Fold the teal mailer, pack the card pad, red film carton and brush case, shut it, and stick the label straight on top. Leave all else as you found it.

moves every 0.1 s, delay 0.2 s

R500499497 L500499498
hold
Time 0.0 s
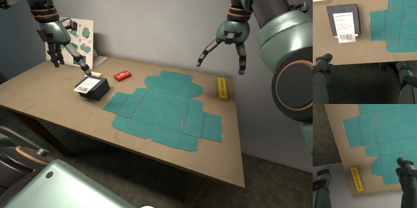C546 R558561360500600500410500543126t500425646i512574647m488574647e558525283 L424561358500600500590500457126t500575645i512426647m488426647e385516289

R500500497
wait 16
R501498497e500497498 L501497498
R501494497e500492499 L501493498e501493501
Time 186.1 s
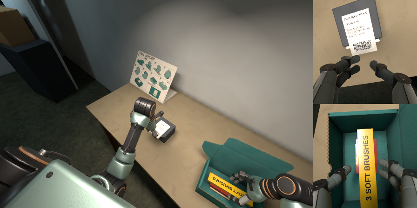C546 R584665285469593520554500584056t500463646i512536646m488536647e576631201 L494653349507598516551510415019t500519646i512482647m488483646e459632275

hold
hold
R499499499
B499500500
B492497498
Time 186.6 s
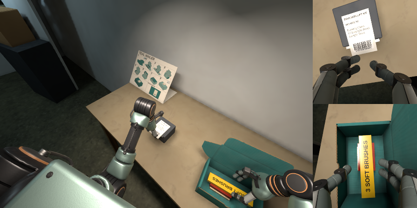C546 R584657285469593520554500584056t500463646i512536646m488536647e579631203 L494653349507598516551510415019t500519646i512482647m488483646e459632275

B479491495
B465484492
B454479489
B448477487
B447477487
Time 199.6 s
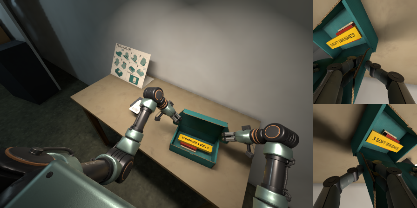C546 R587647336470582548405471490000t500491644i512505645m488506646e573625241 L529648365556582507448529581000t500507645i512493646m488491647e465624294

R486504499511520511500i500489495 L508503488499481485500
R487508496516515505500 L504506487506486484500
R489511491520508499500t500511495i500487493 L499510486513491485500t500487494i500515492
R490515487523503493500 L496513484519497486500
R491518486524500490500 L495516484523500487500
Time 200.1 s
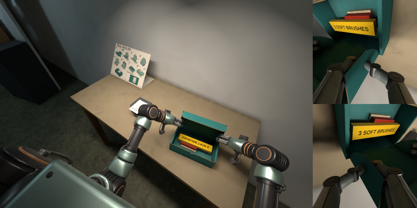C546 R582649335478565573412455513000t500491643i512507646m488507646e562632226 L532650359571565527435545561000t500507644i512492647m488491647e459631276

R493519488523497488500 L495518487524502488500
R495520489522496487500 L495518490523504490500
R498519491519495486500 L494518493522506493500
R500517493515494486500 L494516495521507496500
R500511496509495491500t500511496i500486492 L497510497513505498500
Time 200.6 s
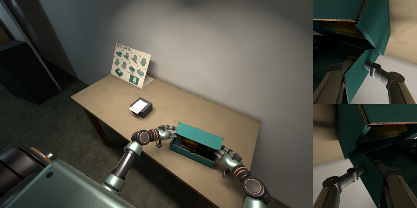C546 R579657330486535593404471496000t500491643i512507646m488506646e553634205 L530658354581535546444529578000t500507645i512492647m488491647e449634256

L499504499
R499502500501499499500
R499501500
hold
Rt500508497i500489494m500492496
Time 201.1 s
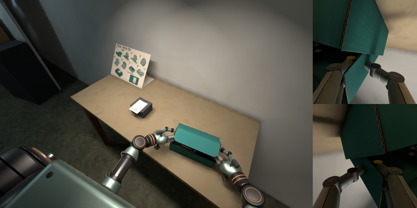C546 R579661329485526595402482489000t500491643i512506646m488506647e554634202 L528661353584526547448517584000t500507644i512492647m488491647e445634255

Rt500503499i500496498m500497499 Lt500488495i500516492m500514493
Rt500499500i500501500m500501500
Rt500498500i500502500m500502500
Rt500496500i500503500m500503500
Rt500495500i500504499m500504499
Rt500485501i500513500m500514499
Rt500483502m500513500
Rt500488502i500510501
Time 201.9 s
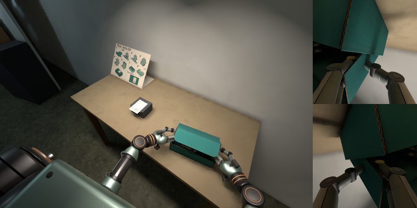C546 R579661329484526595402482489008t500486643i512511646m488511646e554634202 L528661353584526547448517584000t500507644i512492647m488491647e445634255

Rt500498501
R499499497t500503500
R495500488
R490500478i500501500
R488500473
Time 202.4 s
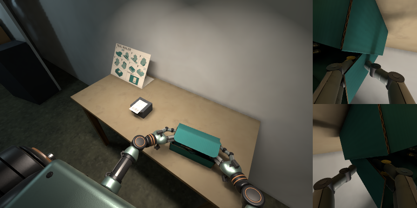C546 R579661328484526595402483488030t500475645i512522646m488522647e554634202 L528661353585526547448518584000t500507644i512492647m488491647e445634255

R490499472
R500497470 Lt500489496i500517491
R511494468499500501500
R516487472495500509500
R516480479491499518500
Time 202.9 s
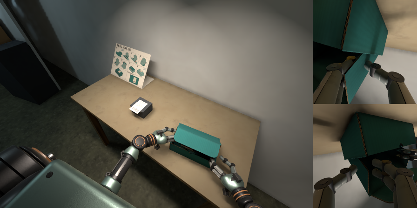C546 R576661313484526595402483489030t500476645i512523647m488522647e552631188 L529661353585526547448518584000t500507645i512492647m488491647e445634255

R512476487489500525500
R505476493487503530500
R500476500486505533500
R497477506486507534500
R496477511485508536500
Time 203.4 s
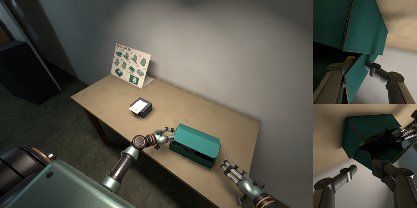C546 R581651305474535590417445497030t500476645i512523647m488522647e570626178 L528661353585526547448517584000t500507645i512492647m488491647e445634255

R495478514484509535500
R495479517483510534500
R494479519482510534500
R494481520481510532500
R493483521478511531500
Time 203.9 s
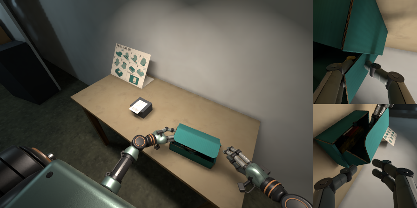C546 R579639312463541584466411529030t500476645i512523647m488522647e577628187 L528661353585526547448517584000t500507645i512492647m488491647e445634255

R493486519477512529500
R491489517475513528500
R489493514473513526500 Lt500490496i500518490m500515492
R486499510471512524500
R482505506470513522500
